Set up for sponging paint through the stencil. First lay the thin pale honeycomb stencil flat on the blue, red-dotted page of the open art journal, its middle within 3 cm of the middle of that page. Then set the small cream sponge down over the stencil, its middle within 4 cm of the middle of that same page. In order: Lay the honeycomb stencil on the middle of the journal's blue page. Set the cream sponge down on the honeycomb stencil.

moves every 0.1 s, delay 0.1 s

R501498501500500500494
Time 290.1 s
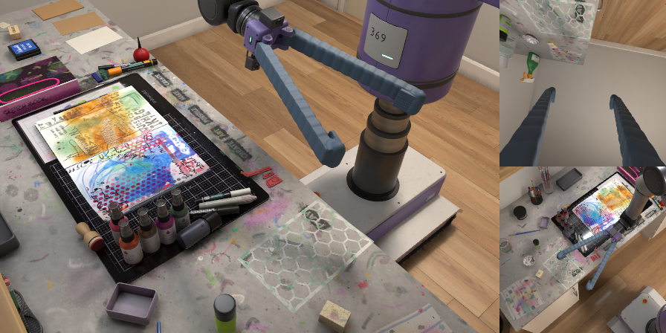C546 R557628389563519425576503565190e507501478

R501499501502500502500
R501501501505501505489
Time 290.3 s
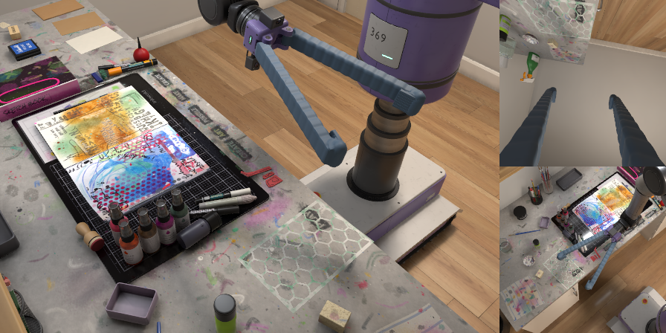C546 R557628389563520425576503565184e508500478

R502502501508502508500
R501503500512503511488
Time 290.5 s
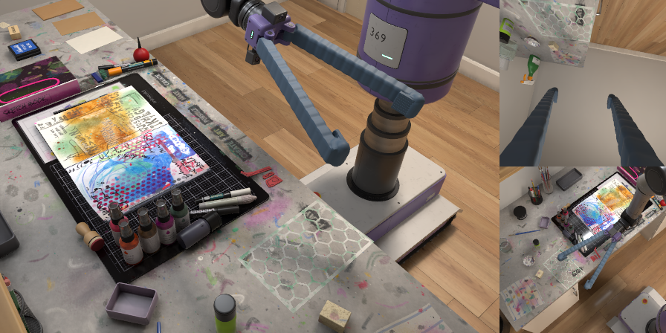C546 R557629389561527426577504564173e512493479

R501504500515503513500
R502505501515502513488
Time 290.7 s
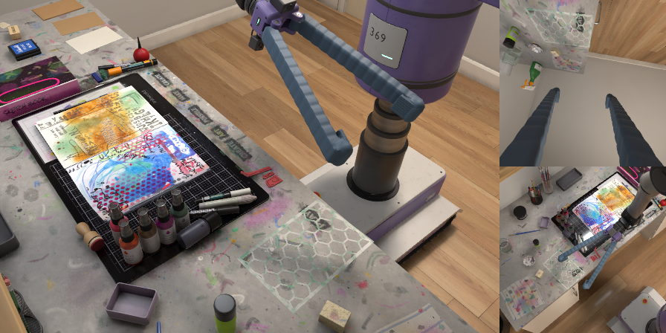C546 R557630389556541428578504563162e521482480

R500506501515503513500
R500507502515503513488
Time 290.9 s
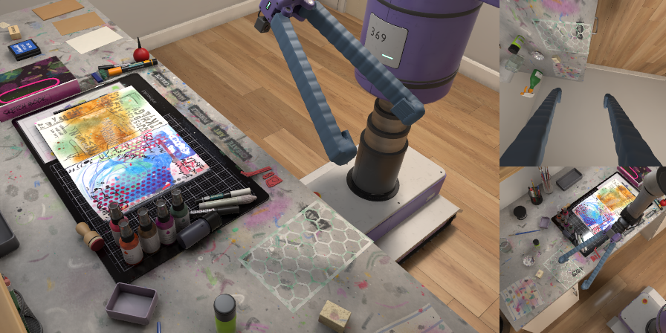C546 R557632389550553432579505561150e532472481

R502508502515503514500
R502509502515503514488
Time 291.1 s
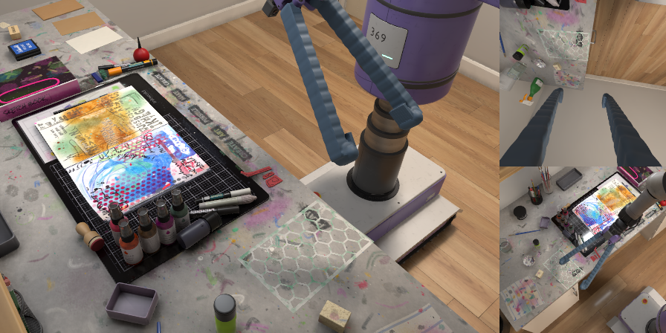C546 R557634390543565437580506560138e543464481

R501511502515503514500
R501512503514503514488
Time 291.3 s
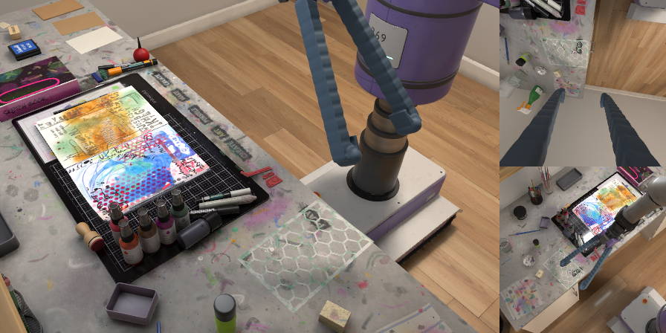C546 R557637390534575444580508559126e554458481

R501514504513504515500
R501516504513504515488
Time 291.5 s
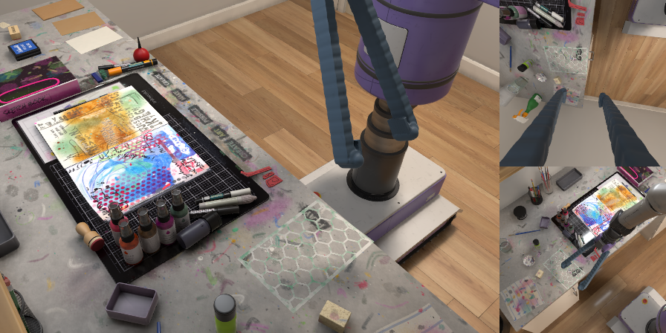C546 R557640391524584451581510558115e563454480

R501517504513505516500
R500519505512505516488
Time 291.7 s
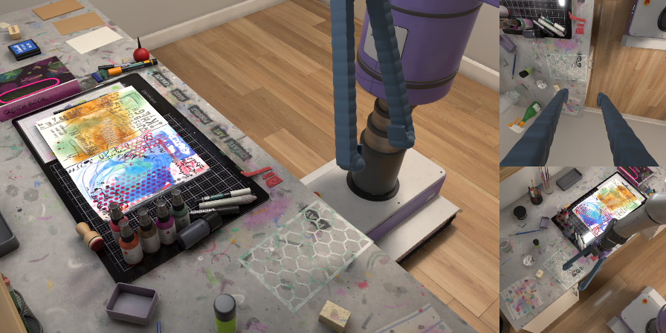C546 R557644392513590459582514556103e572453477

R501521506510505516500
R502523506509505517493
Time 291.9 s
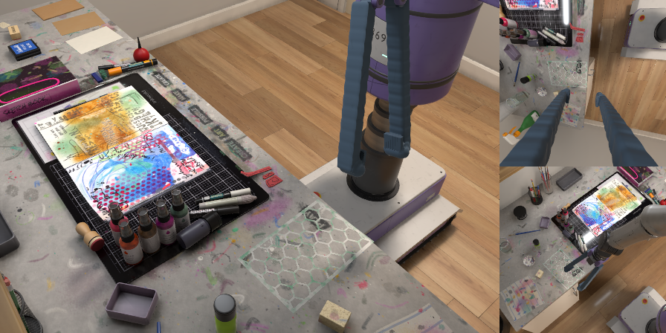C546 R557649393500594465582520554091e579453473

R503525508508505517500
R504526507507505517500
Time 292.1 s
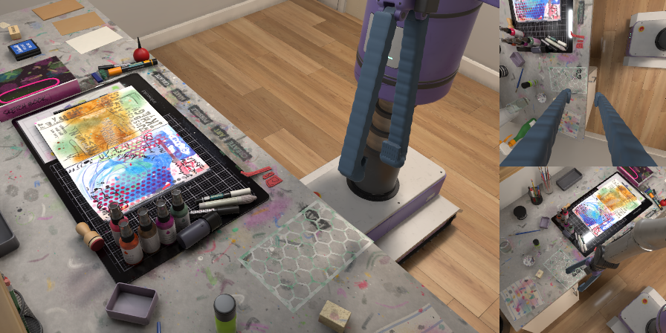C546 R558654394487595472581527553085e587455466

R503528508505505517500
R503530509503504517500
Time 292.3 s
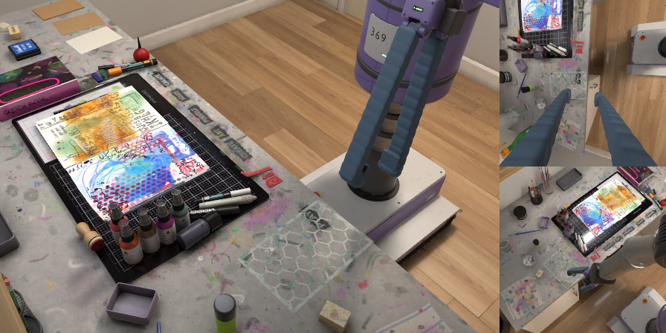C546 R558661396474594476579535551085e594459457

R503530508502504518500
R502529509501503517500
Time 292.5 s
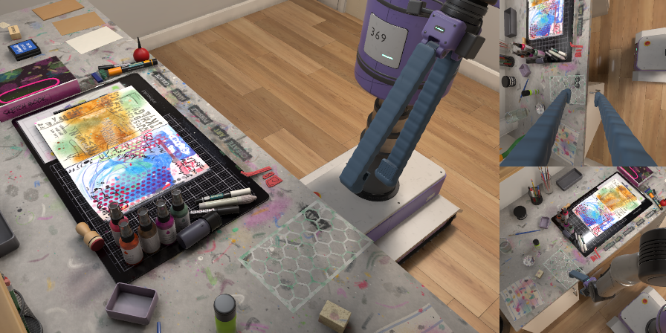C546 R559668398461590478575544550085e603467446

R501529509500503517500
R498527507499502516500
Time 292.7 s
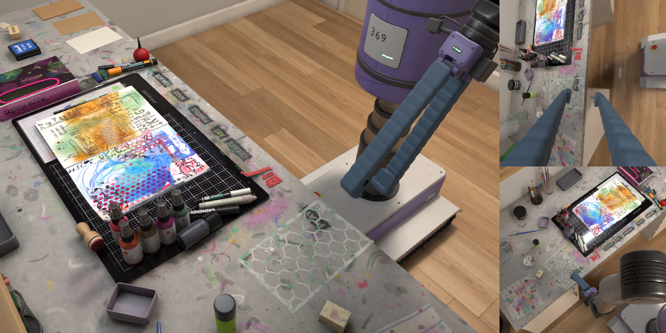C546 R559674400450584479570553548085e613478434

R496524504498501515500
R494523503497501514500
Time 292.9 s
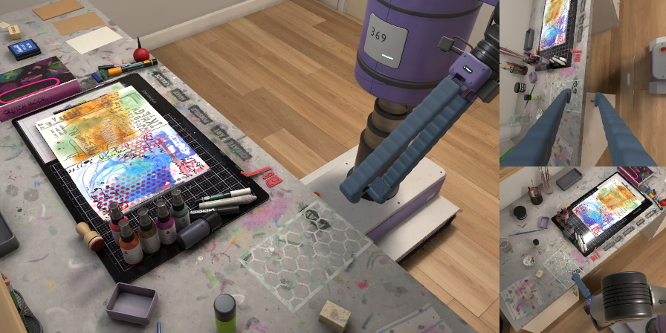C546 R558680401440578479564561547085e621489425

R491522499497501514500
R489520496497501514500
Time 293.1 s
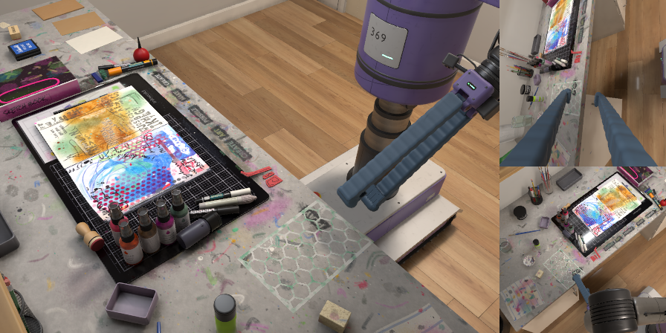C546 R556685400432570478557569545085e629502417

R488516495496500513500
R489513494496500511500
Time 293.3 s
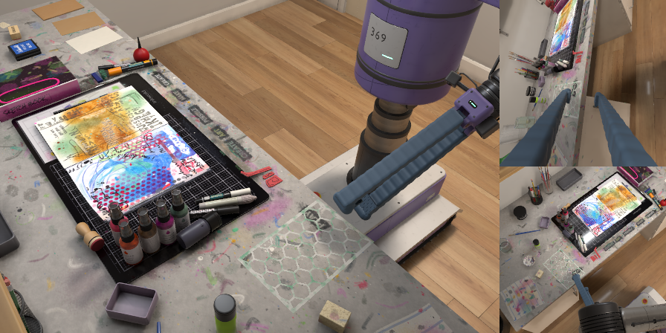C546 R554689399426563477550575543085e634514412

R492508494497500508500
R496502497
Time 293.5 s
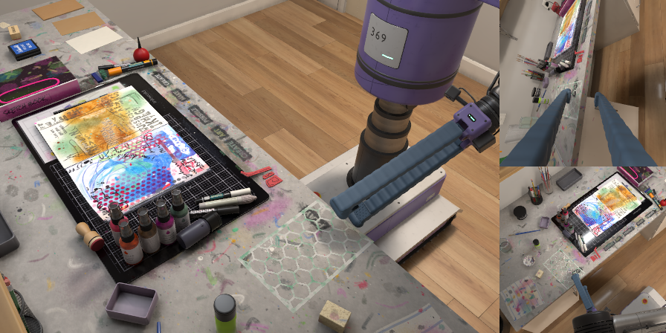C546 R552691398422557476545579541085e637523409

hold
hold
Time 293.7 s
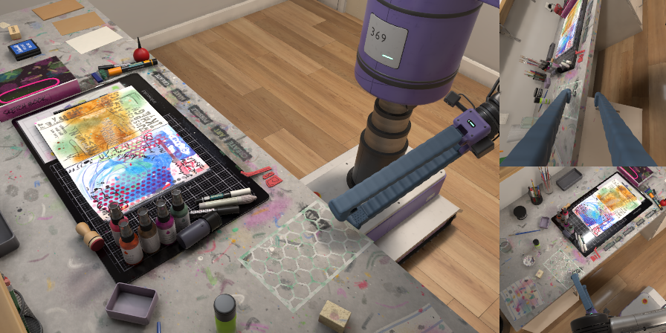C546 R551691397421557475545580541085e638524408

hold
hold
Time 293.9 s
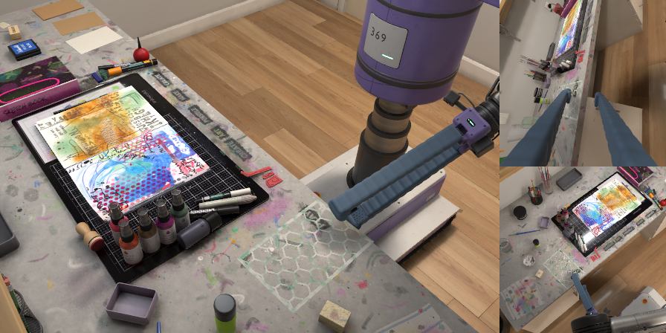C546 R551691397422557475545580541085e638524408

hold
R500498500
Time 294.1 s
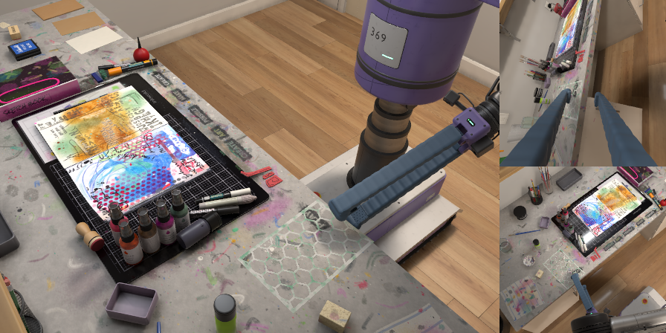C546 R551691397422557475545580541085e638524408

hold
hold
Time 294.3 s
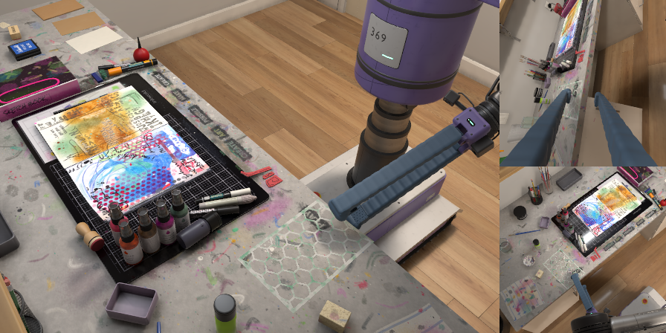C546 R551691397422557475545580541085e637523408

hold
R493508501500501500500
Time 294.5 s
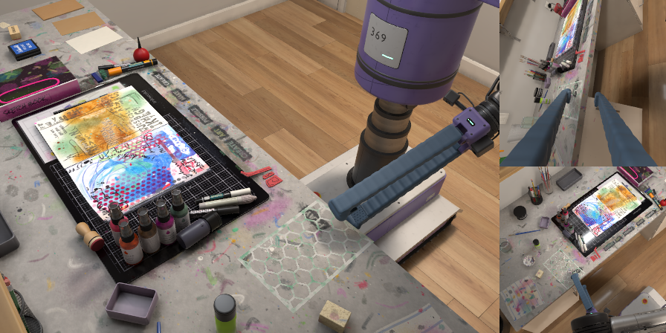C546 R551691397422557475545580541085e637523408

R486516501
R488519500500501500500
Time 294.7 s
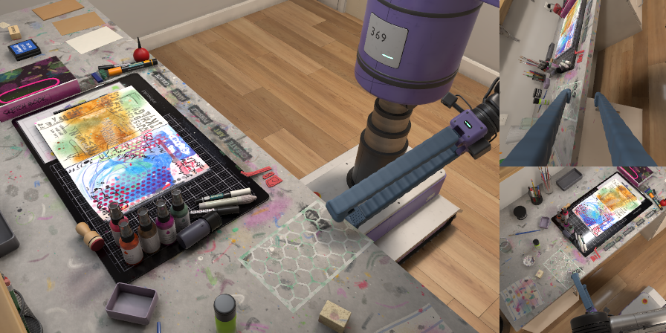C546 R548695398421557476545580540085e634527406

R496515500
R503508502
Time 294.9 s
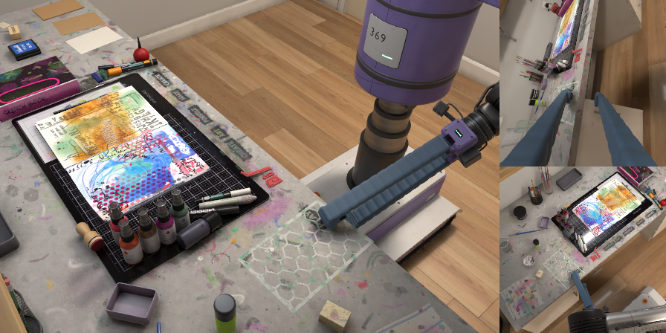C546 R547698397421557476545580540085e634531405

R506504505
R512503511
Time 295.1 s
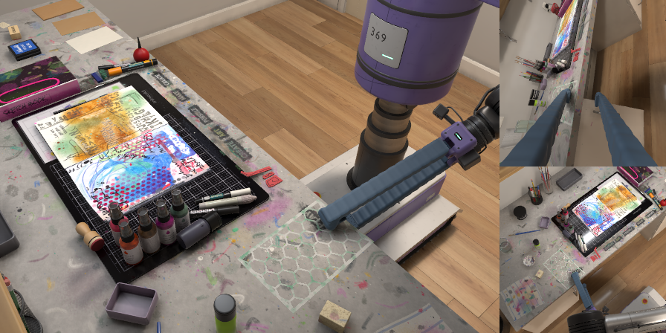C546 R547699398421556476545580539088e635532405

R518502516
R516502515
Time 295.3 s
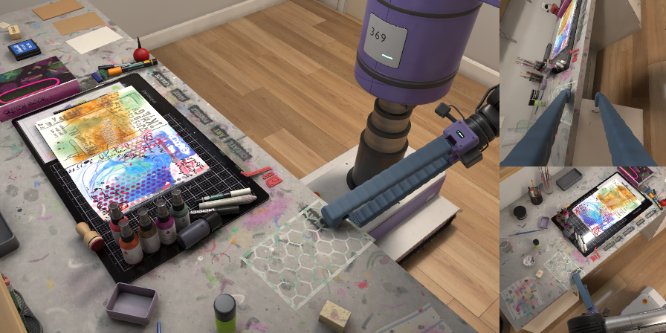C546 R551699401421556475545581539087e639533405

R510503510
R505503506
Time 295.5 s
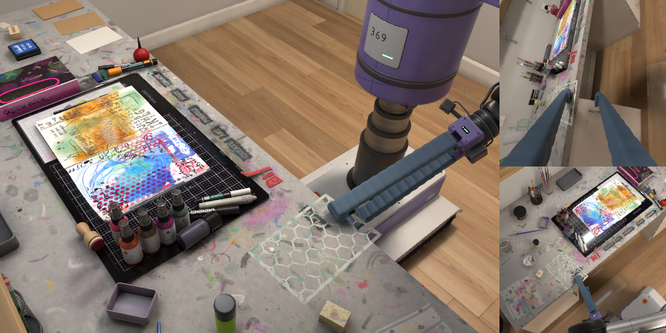C546 R553699402421556475545581539087e642534406

hold
hold
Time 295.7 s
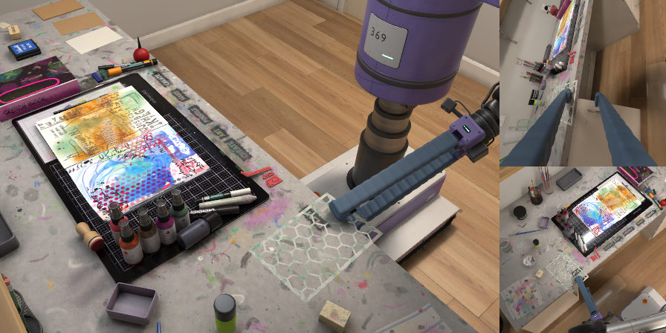C546 R553699403421556475545581539087e642534406

hold
R501493501
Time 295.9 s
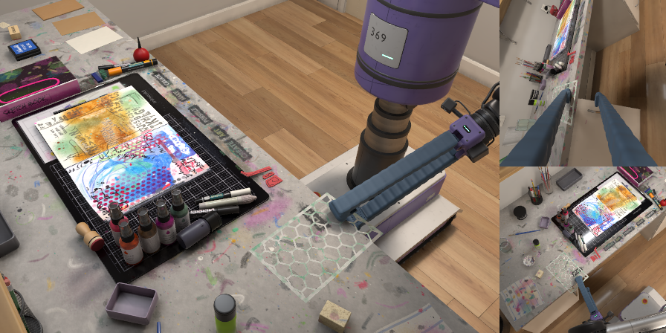C546 R553699403421556475545581539087e642534406

R500484497501499499469
R497478487
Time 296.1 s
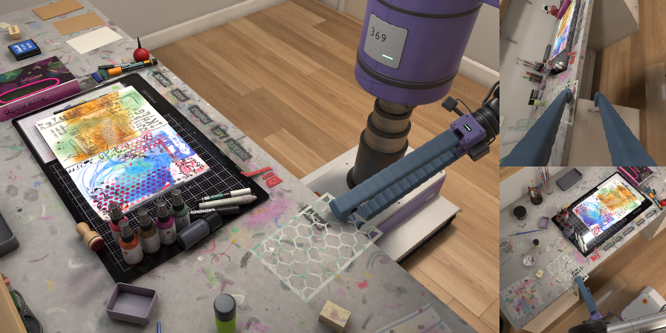C546 R553696402421556475545580540085e642530407

R494480480
R495488485501500500500
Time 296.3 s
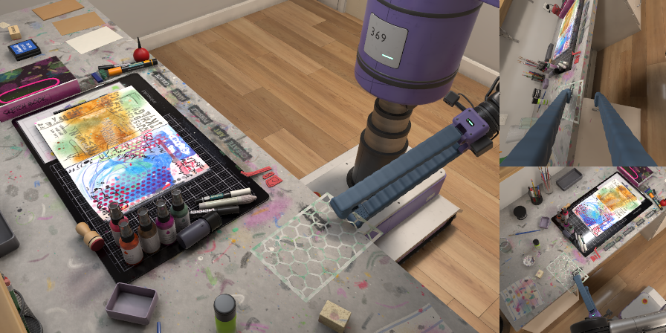C546 R552692398422557475545580540085e638524408

hold
hold
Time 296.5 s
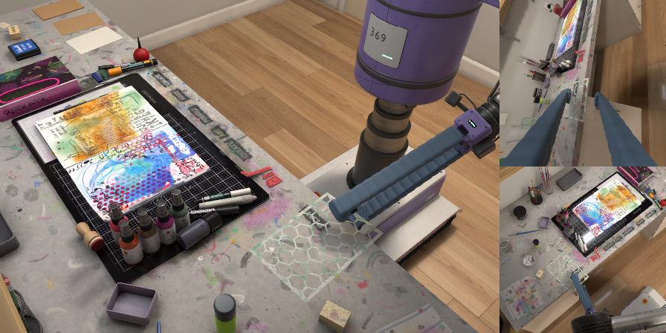C546 R552691397422557476545579541079e637522409

R501499500499499501460
R500499500499500500468
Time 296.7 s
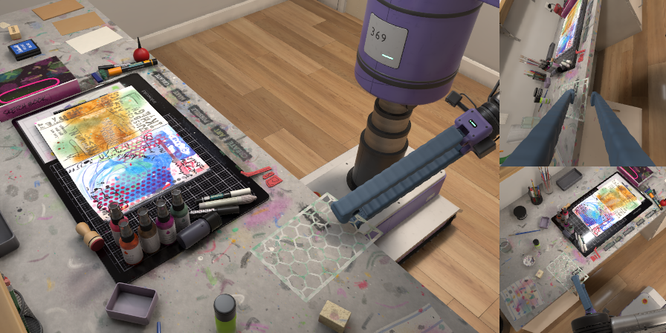C546 R552691397421557475545580541040e638523408

R501499501500500500500
hold
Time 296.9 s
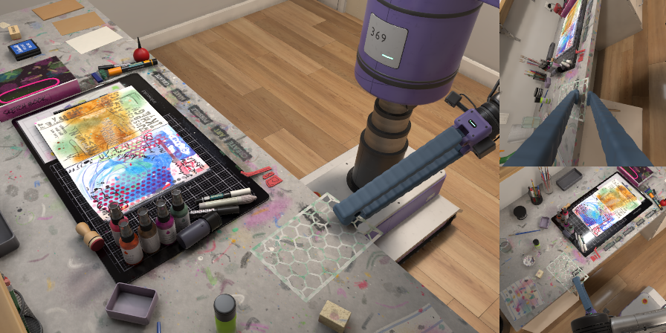C546 R552691397422557475545580540025e638523408

R501497500500500500496
R500490500
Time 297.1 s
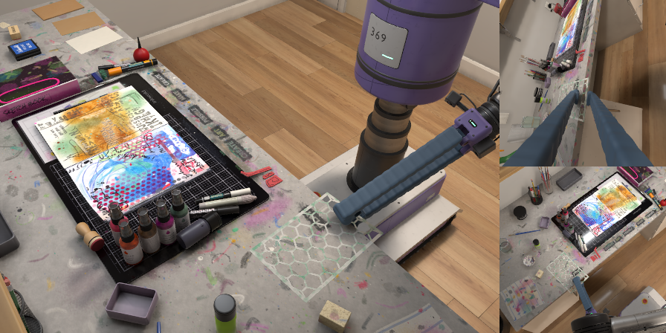C546 R552691397422557475545580541021e638523409

R500481501500500500478
R499470500
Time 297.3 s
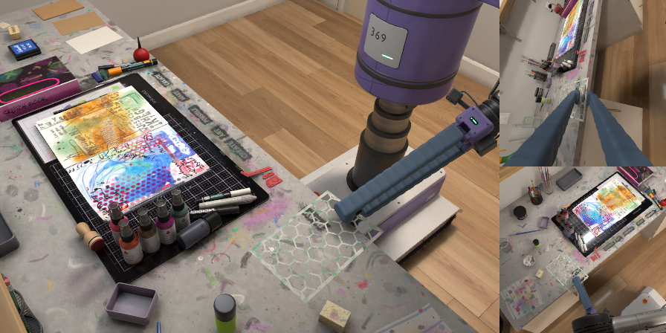C546 R552687397422557475545580540014e637519410

R497461498
R493456494
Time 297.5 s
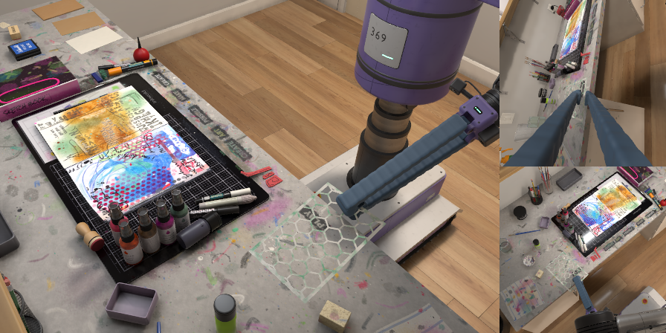C546 R551679396421556474545580539007e636511414

R489454490
R485456487
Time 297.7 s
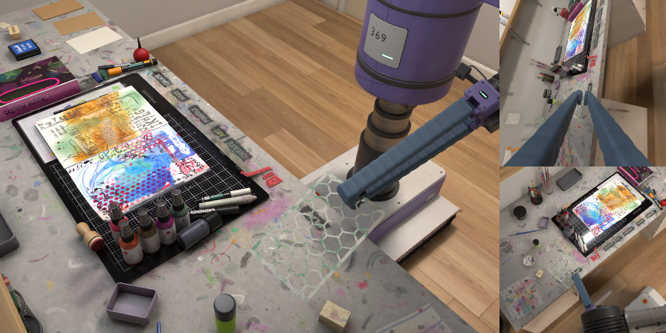C546 R549669394421556475545580539001e633501419

R483460486
R485463491
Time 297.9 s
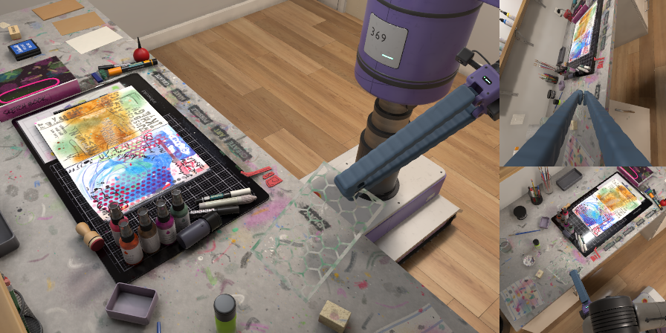C546 R545660391422557475545579540000e627491424

R488467497
R493479501
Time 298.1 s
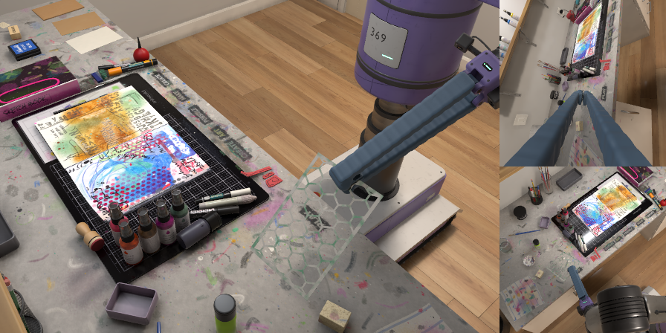C546 R542653390422558476546579541000e624484429

hold
hold
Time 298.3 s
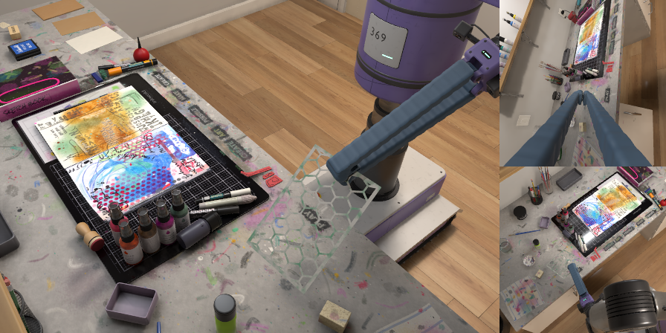C546 R542651390422558475546579541000e623483430

hold
R493491502498499503500
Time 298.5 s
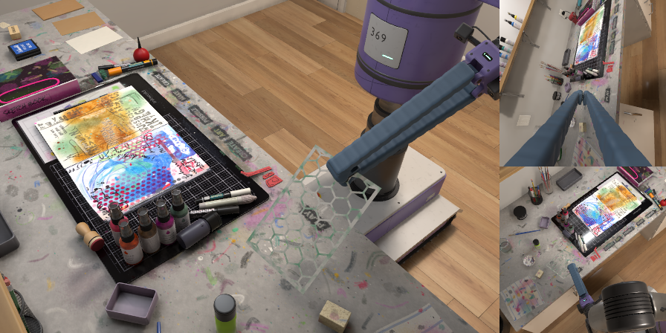C546 R542652390421557476545580541000e624484430

R483482504495498506500
R472473507493497509500
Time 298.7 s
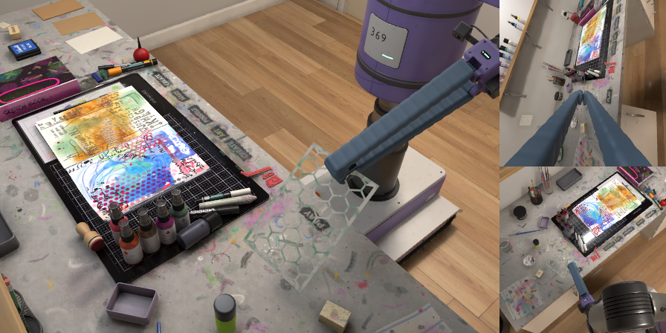C546 R538648391420553473541582539000e623484430

R464467509492496512500
R460468511492497513500
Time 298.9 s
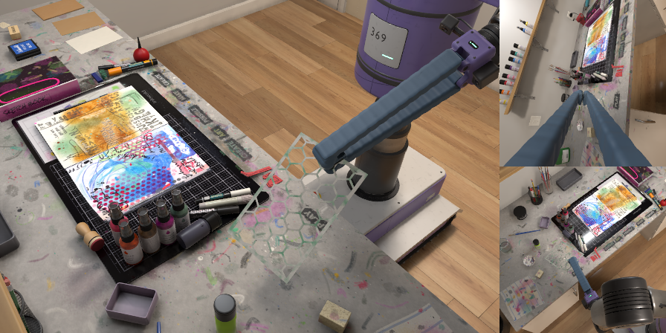C546 R531641393417546467534587535000e618484429

R458471513493499512500
R456475517494502510500
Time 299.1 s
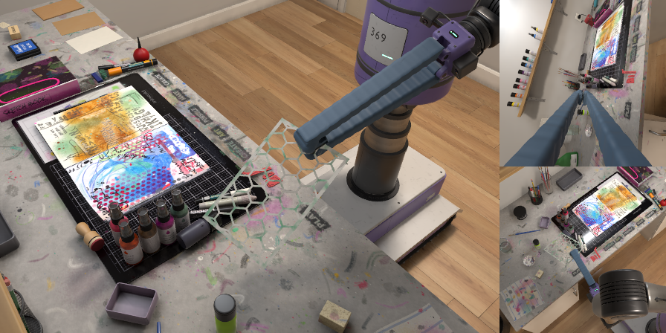C546 R521635395415538463527591531000e612487426

R455480521494505508500
R455485523495506506500
